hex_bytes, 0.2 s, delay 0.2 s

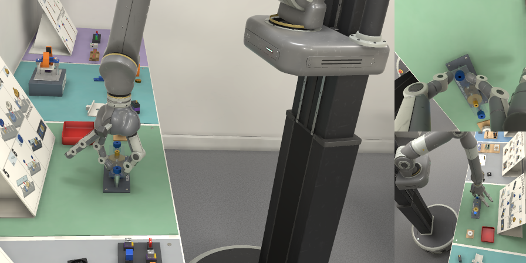R -147 668 1163, 0 100 0, -94 0 34, 25, tips 0 -26 175, 30 125 157, 0 22 178, -30 125 157. Camera 1502, 4 43 90, 100 -10 0

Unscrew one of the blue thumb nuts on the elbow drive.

7FE7FC8017EB80D77FE4B8007DD8008008008008007CD800800800800
